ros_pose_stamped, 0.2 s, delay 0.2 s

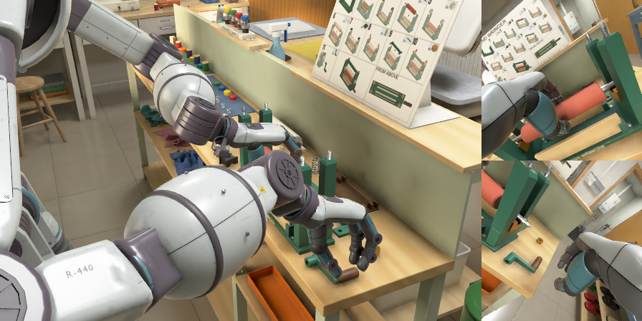R 495 -430 93, 16 -17 -97, 99 7 15, 25, tips 21 35 153, 30 80 155, 5 80 154. L 530 -105 108, 37 1 -93, -93 -1 -37, 39, tips 21 -28 153, 30 -88 154, 6 -89 154. Base. Camera 77 -1001 672, 32 82 -47, 92 -38 -4
right_pose: {position: {x: 0.4954, y: -0.4296, z: 0.0928}, orientation: {x: 0.681, y: 0.723, z: -0.006, w: 0.118}}
right_gripper: {position: 0.0247}
right_thumb: {thumb_x: 0.0214, thumb_y: 0.0353, thumb_z: 0.1531}
right_index: {index_x: 0.0297, index_y: 0.0803, index_z: 0.1546}
right_middle: {middle_x: 0.0055, middle_y: 0.0804, middle_z: 0.1543}
left_pose: {position: {x: 0.5303, y: -0.1052, z: 0.1080}, orientation: {x: -0.697, y: 0.691, z: -0.133, w: 0.135}}
left_gripper: {position: 0.0394}
left_thumb: {thumb_x: 0.0212, thumb_y: -0.0284, thumb_z: 0.1530}
left_index: {index_x: 0.0299, index_y: -0.0878, index_z: 0.1541}
left_middle: {middle_x: 0.0057, middle_y: -0.0885, middle_z: 0.1543}
base: {forward: 0.0000, left: 0.0000, turn_left: 0.000}

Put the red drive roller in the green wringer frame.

right_pose: {position: {x: 0.4951, y: -0.4296, z: 0.0934}, orientation: {x: 0.681, y: 0.723, z: -0.006, w: 0.118}}
right_gripper: {position: 0.0250}
right_thumb: {thumb_x: 0.0221, thumb_y: 0.0348, thumb_z: 0.1535}
right_index: {index_x: 0.0301, index_y: 0.0803, index_z: 0.1539}
left_pose: {position: {x: 0.5293, y: -0.1054, z: 0.0966}, orientation: {x: -0.697, y: 0.691, z: -0.134, w: 0.136}}
left_gripper: {position: 0.0249}
left_thumb: {thumb_x: 0.0232, thumb_y: -0.0604, thumb_z: 0.1430}
left_index: {index_x: 0.0290, index_y: -0.0687, index_z: 0.1491}
left_middle: {middle_x: 0.0066, middle_y: -0.0782, middle_z: 0.1510}
base: {forward: 0.0000, left: -0.0001, turn_left: 0.000}
